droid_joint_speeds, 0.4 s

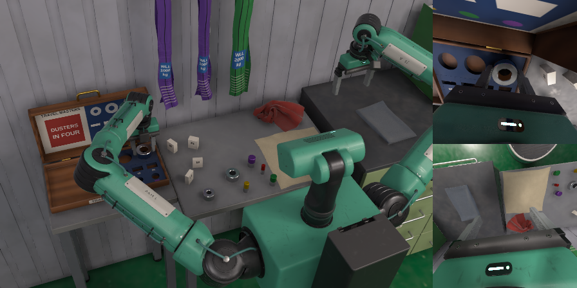R joints 152 60 -116 104 -54 111 -137, 442 -363 319, 0 0 -100, -1 100 0, 110. L joints 115 36 -122 81 113 -78 32, 684 271 42, 0 1 -100, -7 -100 0, 56. Torso joints 457. Base. Camera -528 555 1282, 65 -30 -70, -40 -92 3

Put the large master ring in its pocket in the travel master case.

[0.00, 0.00, 0.00, 0.00, 0.00, 0.00, 0.00, 0.00, -0.02, 0.00, 0.00, 0.00, -0.01, 0.01, 0.00, 0.59, 0.000, 0.000, 0.000, 0.000]
